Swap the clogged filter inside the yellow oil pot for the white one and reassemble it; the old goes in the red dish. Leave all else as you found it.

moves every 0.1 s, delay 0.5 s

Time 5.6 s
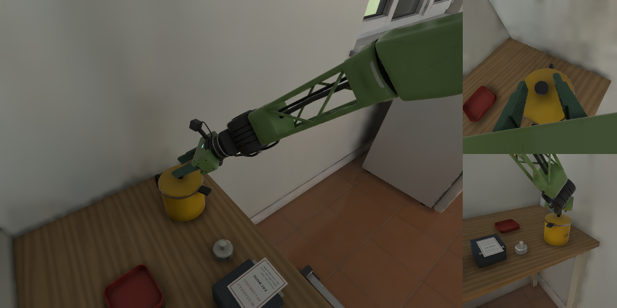C541 R457624376419558510512500599048e583517315

hold
R500500501500500500468
hold
R500500500
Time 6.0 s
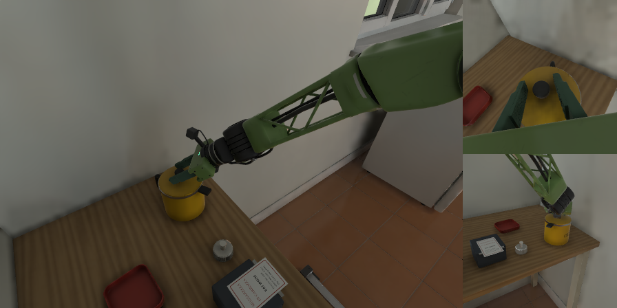C541 R455629376419558509512500599048e580520317

hold
hold
hold
hold
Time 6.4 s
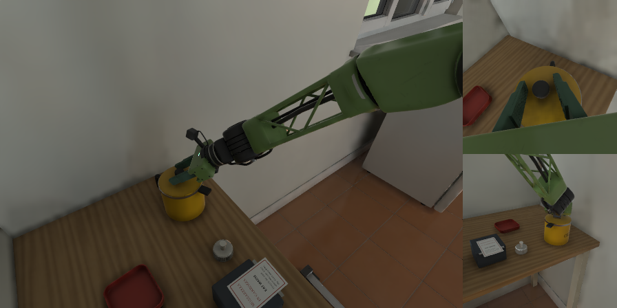C541 R455630376419558510512500599048e579520317

hold
hold
hold
hold
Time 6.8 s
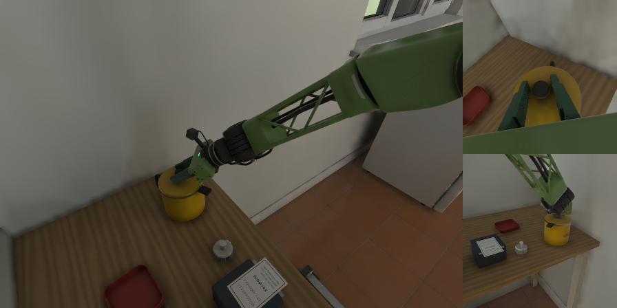C541 R455630376419558510512500599032e579520317

hold
hold
hold
R500499501
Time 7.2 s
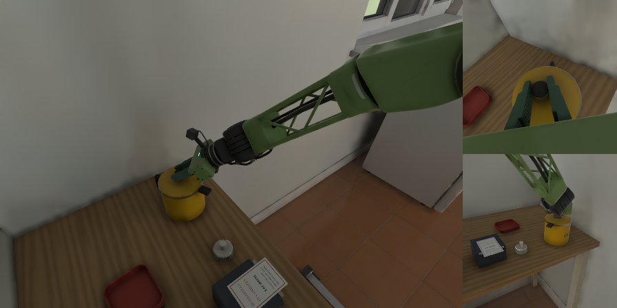C541 R455630376419558510512500599026e579521317

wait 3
R500491500
R499482499
R493475493500499500500
R484478487
R472488479500498500500
R463499472500496500500
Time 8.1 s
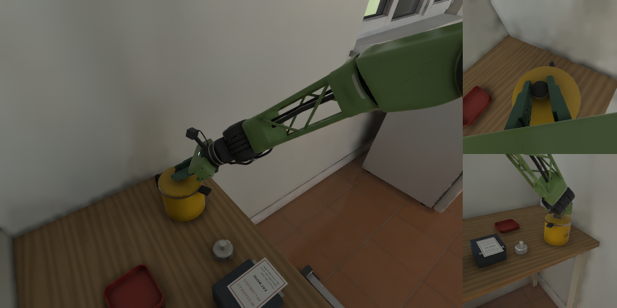C541 R455630376419558510512500599026e579521317

R458508468500496500500
R458508468500496501500
R458507468500496501500
R458509467500496500500
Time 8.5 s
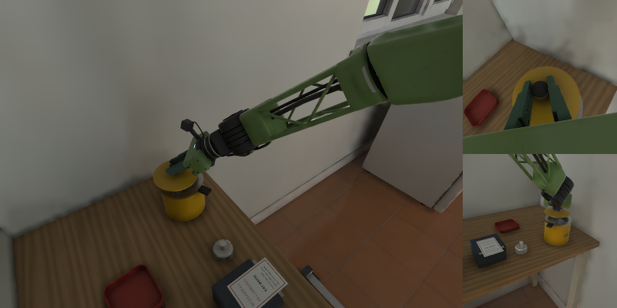C541 R452621373419558509511500599026e580517314

R458509467500496500500
R459508468500496500500
R459508468500496501500
R459511468500496501500
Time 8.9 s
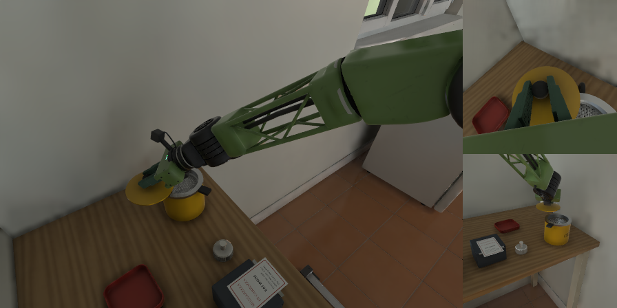C541 R435622361419558504505500600026e571524308

R460516469500496501500
R463523472500497500500
R469532476500497500500
R475539481
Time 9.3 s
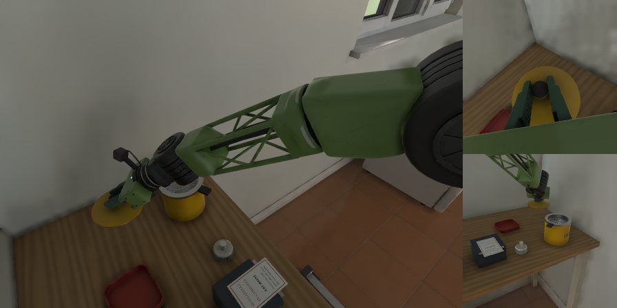C541 R417626347419558499499500600026e559533303

R483542488500498501500
R491540493
R497531498
R499520499
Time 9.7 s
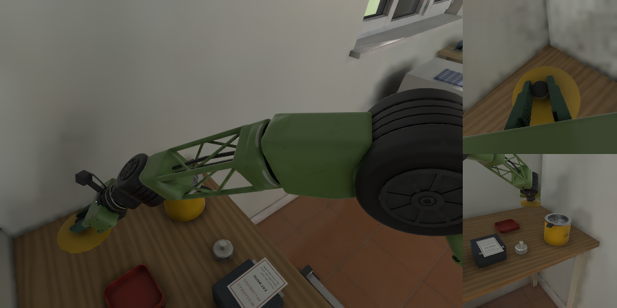C541 R400633334419558495494500600026e547546298

R501512500
R501507500
R500503500
hold
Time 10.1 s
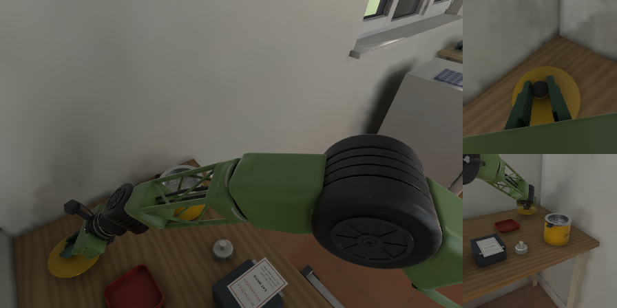C541 R392651328419558492491500600026e539560297

hold
hold
R500500500500500500522
hold
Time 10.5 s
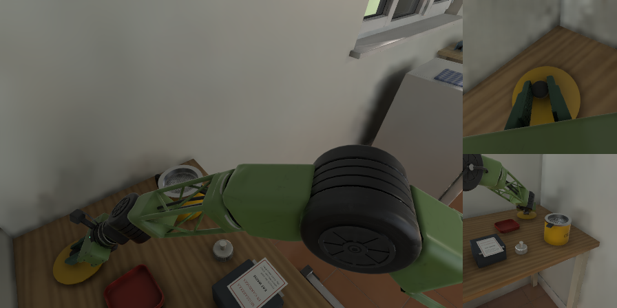C541 R392657328419558492491500600026e537563297

hold
hold
hold
hold
hold
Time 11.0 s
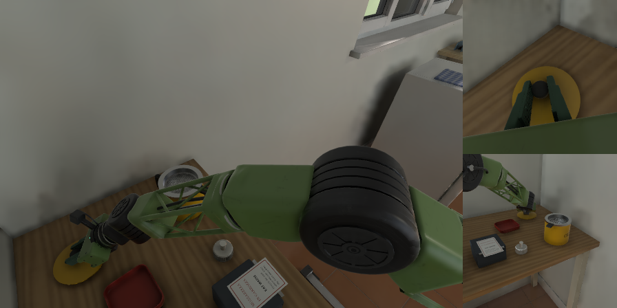C541 R392657328419558492491500600027e537563297

hold
R500489500
R501476501
R506462502500501500500
R513456505500502500500
R525458511500503500500
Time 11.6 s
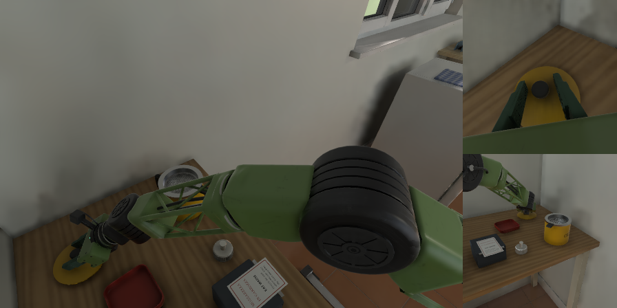C541 R392657328419558492491500600048e537563297

R536466516500505500503
R543478520500507499500
R548487520500507499503
R550493522500507500500
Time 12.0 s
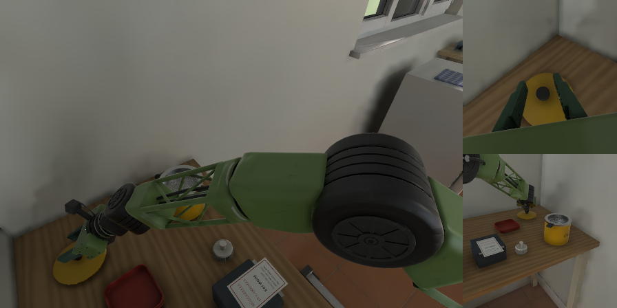C541 R393646328419558493492500600048e540558296

R551494523500508500500
R551494522500508499500
R551494522500508499503
R551494522500507499500
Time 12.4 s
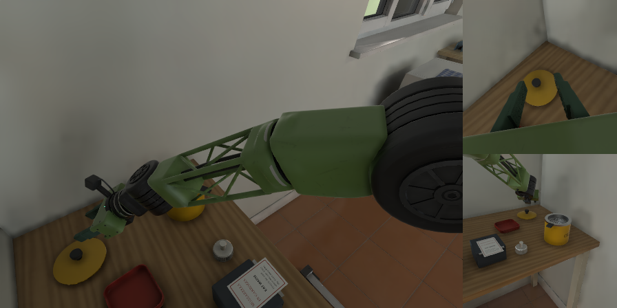C541 R409633335418558500500500600053e551540297

R551495522500507499500
R552494522500508499500
R551494522500508499503
R551494522500508500500
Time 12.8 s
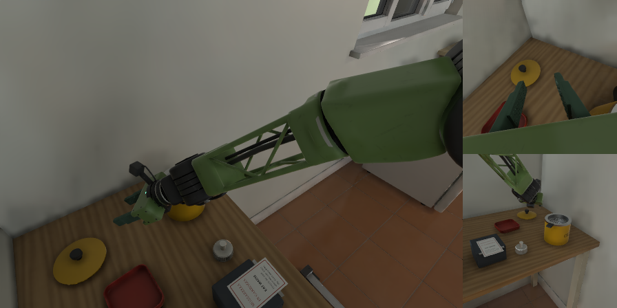C541 R431630345419557509511500599055e564525299

R550495522500507500500
R547494521500507499500
R542494519500506499500
R531496514500505500500
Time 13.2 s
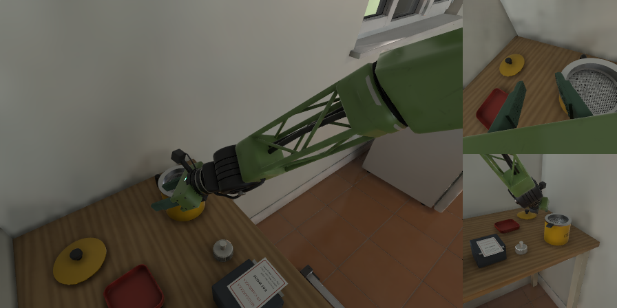C541 R453627354420558518522500597058e576514301

R521498509500504500500
R513499505
R508499503
R503501502
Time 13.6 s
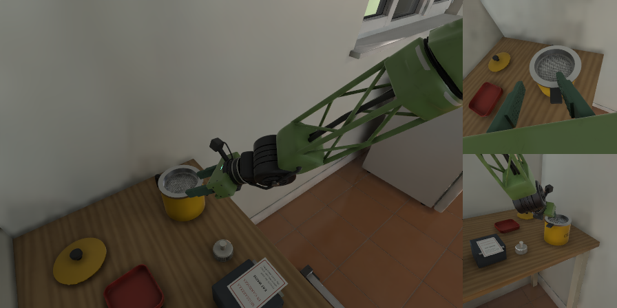C541 R474624363423558526533500595059e588505303

hold
R500500500
hold
hold
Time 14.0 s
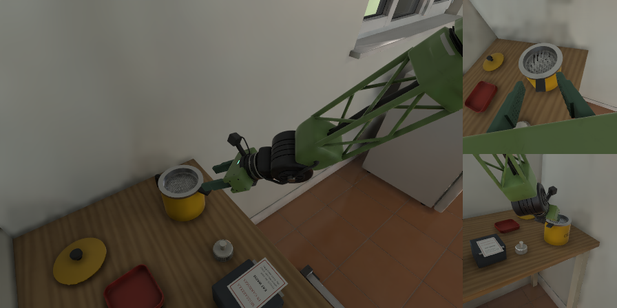C541 R483623367424558530537500593059e594501303

R495507502
R490515504
R486524505
R486524505
R490522504
R495516502500501500500
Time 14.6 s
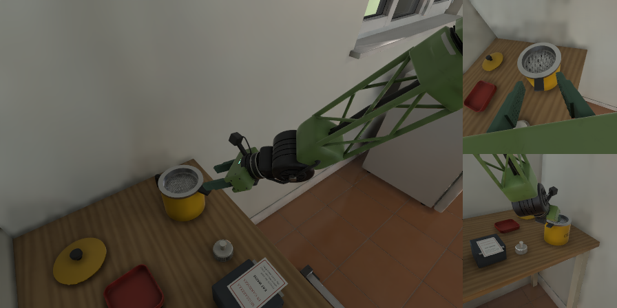C541 R483623367424558530537500593059e595501304

R498509501
R498506500
hold
R500501500
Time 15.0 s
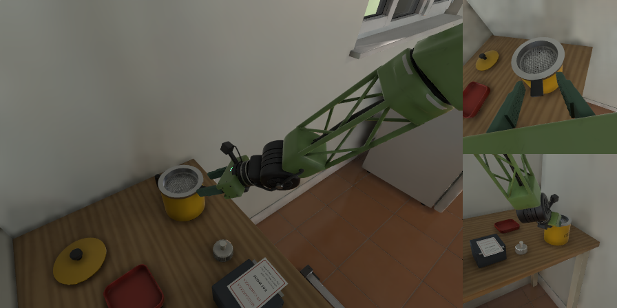C541 R477633369424558530537500593059e588508307

R500500500500500500460
R500500501500500500460
R500500500500500500460
R500500500500500500466
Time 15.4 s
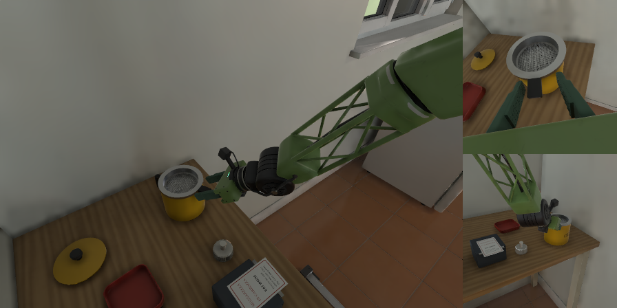C541 R476637369424558530537500593059e585511309

hold
hold
hold
hold
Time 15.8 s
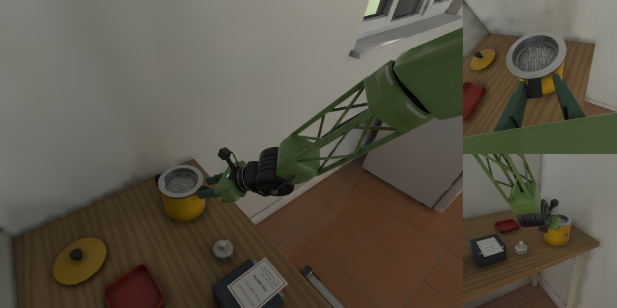C541 R476637369424558530537500593039e585511309

hold
hold
R500492500
R500482500
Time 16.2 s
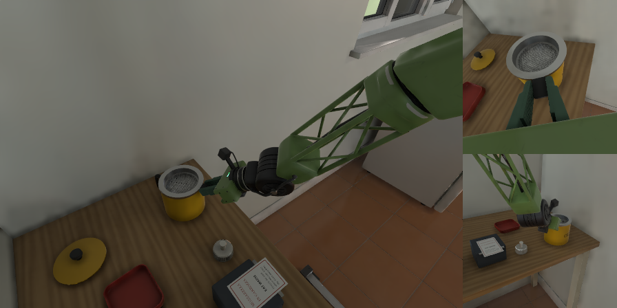C541 R476637369424558530537500593023e585511309

R500472500
R498468498500499500500
R492469491500497500500
R483473482501495500500
R471485472501491500500
R464497465500489501500
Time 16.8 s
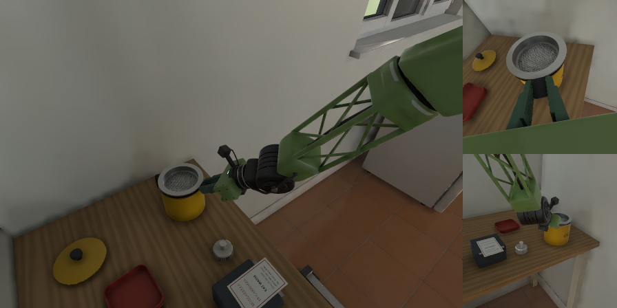C541 R476634369424558530537500593023e586509308

R462512463500489501500
R466521465500489501500
R473533472500491500500
R482544481499494500500
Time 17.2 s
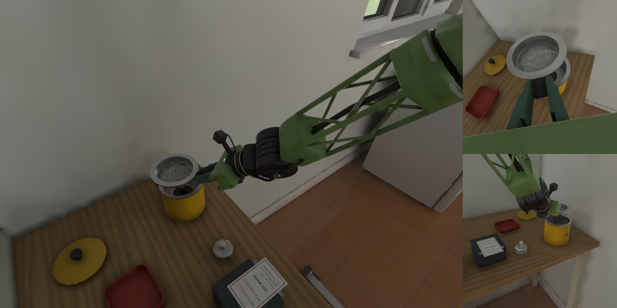C541 R472621366424558527533500594023e590504303

R489550489499497501500
R495552496500498501500
R499549499
R501544500
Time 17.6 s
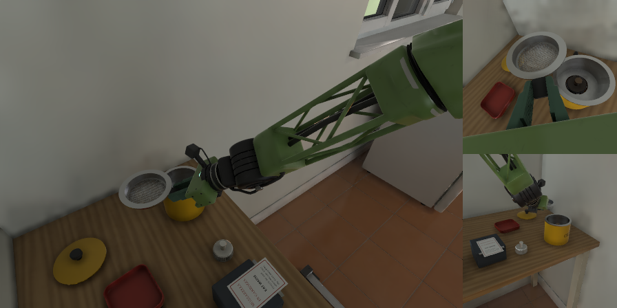C541 R457624351420558515518499598023e581509299

R501532500
R500521501
R500512500
R500507500
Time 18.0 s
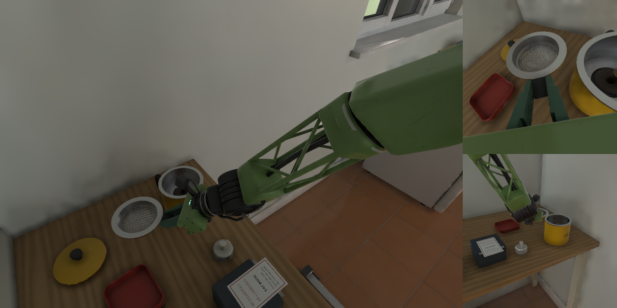C541 R452645345419558510512500599023e570521303

hold
R500501500
hold
hold
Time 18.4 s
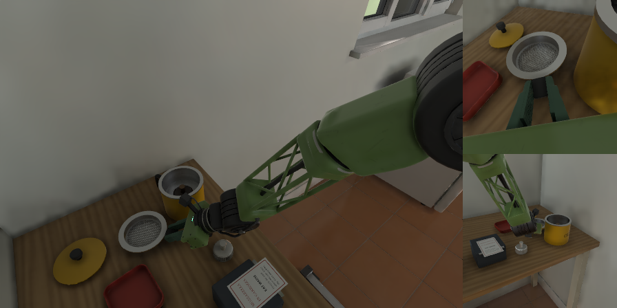C541 R452659345419558510512500599023e564530306

R500501500500500499519
hold
hold
hold
hold
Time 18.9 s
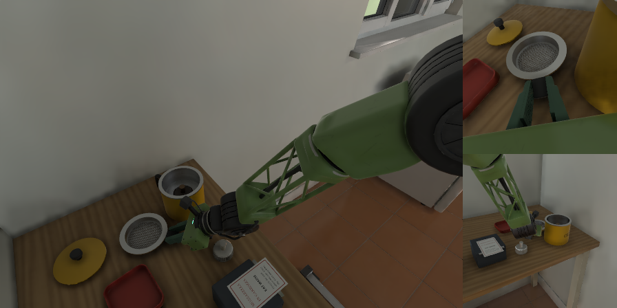C541 R452661345419558510512500599023e563531307

hold
hold
hold
R500489500
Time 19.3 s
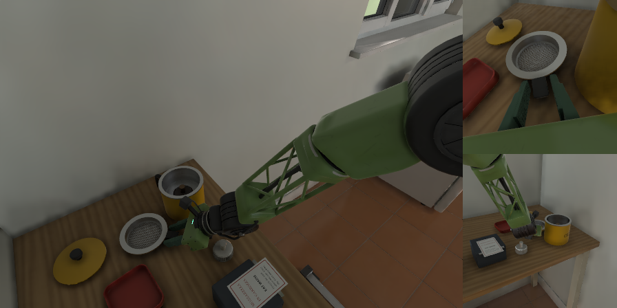C541 R452661345419558510512500599042e563531307

R500476500
R501460500
R500452501
R501446503500500499500
R502448505500500498500
R503460508500500497500
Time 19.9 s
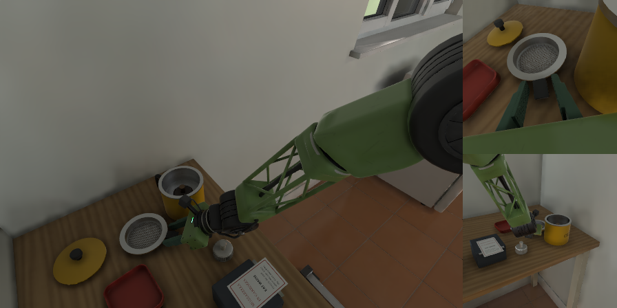C541 R452658345419558510512500599042e563530306

R503473511499500496500
R504482512499500495500
R504481511499500495500
R505484511499500495497
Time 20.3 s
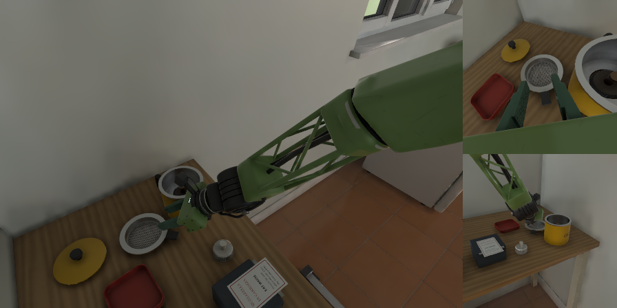C541 R452638346420559510512500599042e572519302

R505491514500500494500
R506497516500500494500
R505498516499500494500
R506499516499500493500
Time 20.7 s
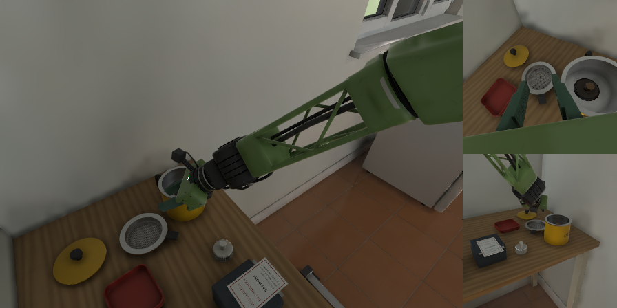C541 R454626350424564509512500599042e579512301

R506498516499500493500
R507501519499500492500
R510506524499500490500
R511510528499500489500
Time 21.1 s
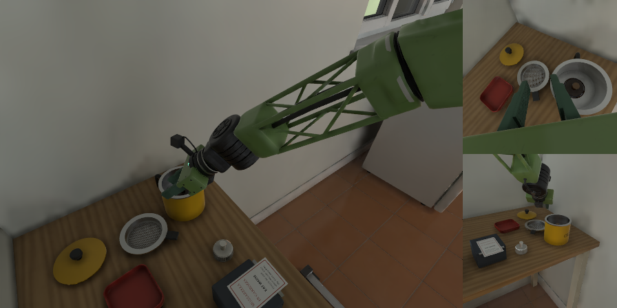C541 R456622356429570509512500599039e581510302

R510510525499500490500
R508509520500500492500
R505507513500500494500
R503504508500500496500
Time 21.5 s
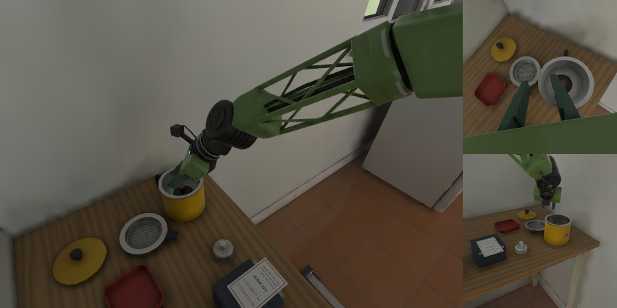C541 R459622364437578507511500599039e582512306

R502501503
R501501501
hold
hold
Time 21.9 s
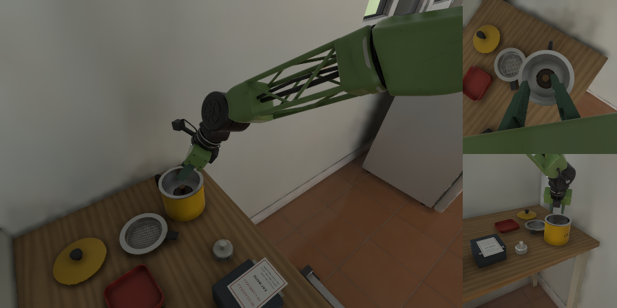C541 R463626374448585506511500599039e580517312

hold
R497508500
R495518500
R492528501
R492530501
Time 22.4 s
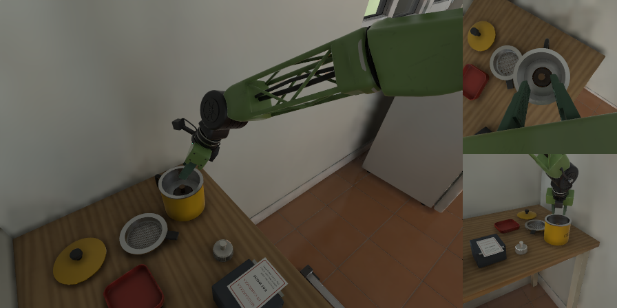C541 R463627375450587506511499599039e579518313

R492528501
R493525501
R495519501
R497515500
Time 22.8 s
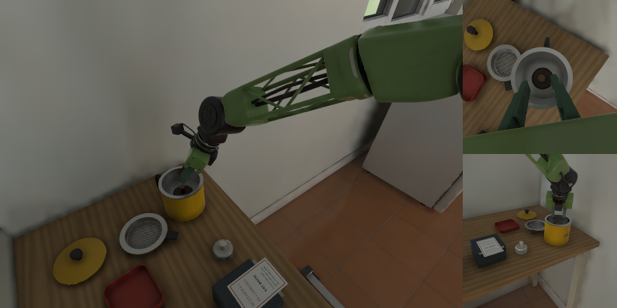C541 R462632375451587506511500599039e578520314

R498510500
R498506501
hold
R500501500
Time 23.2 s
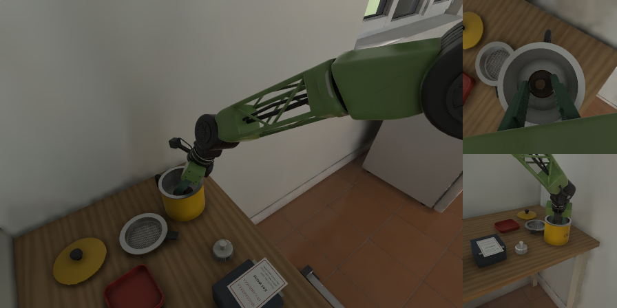C541 R459644376450587506511500599039e572527317

R500500500500501500469
R500500500
hold
hold
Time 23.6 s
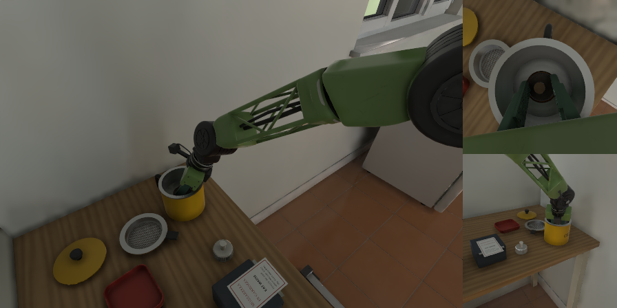C541 R458648376450587506511500599039e570530318

hold
hold
hold
hold
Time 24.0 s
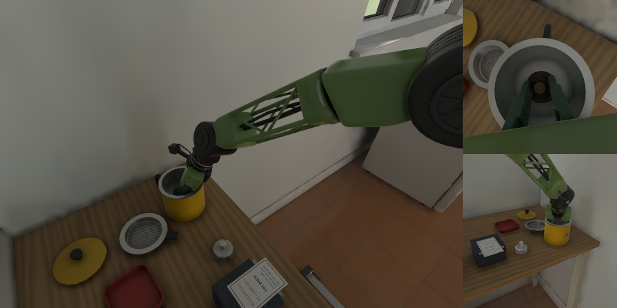C541 R458648376450587507512500599024e570530318

R500491500
R500481500
R501473499
R500470498
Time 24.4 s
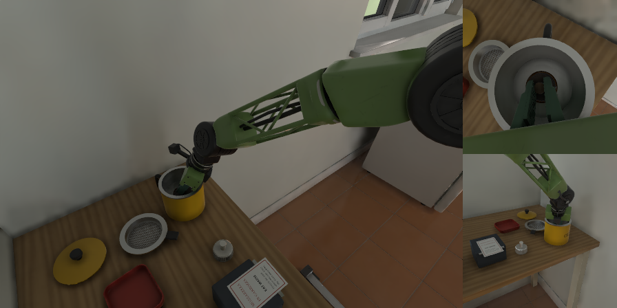C541 R458648376451587507512500599016e570530318

R498462493499499500500
R495455486500498500500
R492460472500497500500
R488473458500496500500
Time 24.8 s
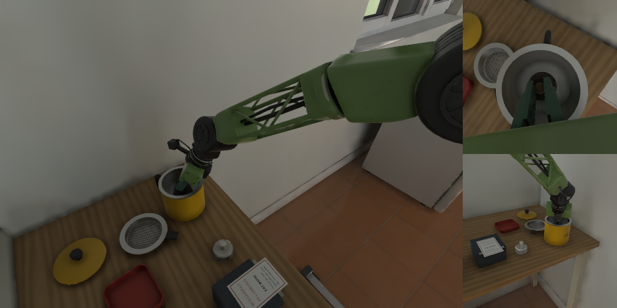C541 R458642376450587507512499599015e571529317

R486490450500496500500
R485503448500496500500
R485512447499495500500
R485516447499495500500
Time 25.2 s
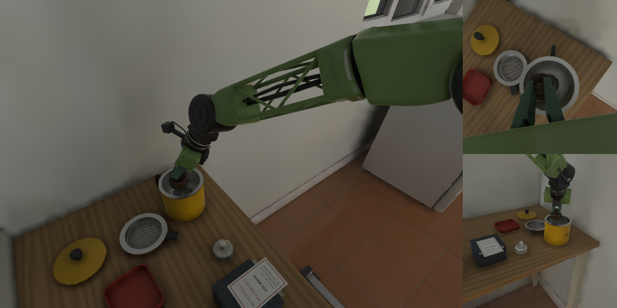C541 R457626371450587506510500599015e575522313

R486518448500495500500
R485517449500495500500
R486516448500495500500
R486517449500495500500
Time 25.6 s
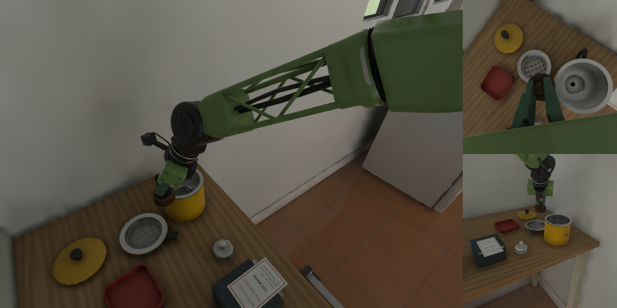C541 R450623350450587503504500600015e574516301

R488521453500496500500
R489523462499497500500
R493522476499498500500
R497519489500499500500
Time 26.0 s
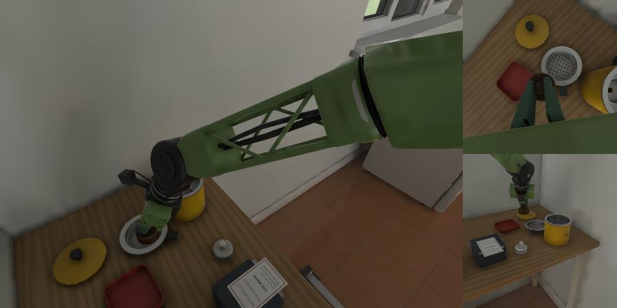C541 R444630328450587499497500600015e569517291

R500513496
R500508498
hold
hold
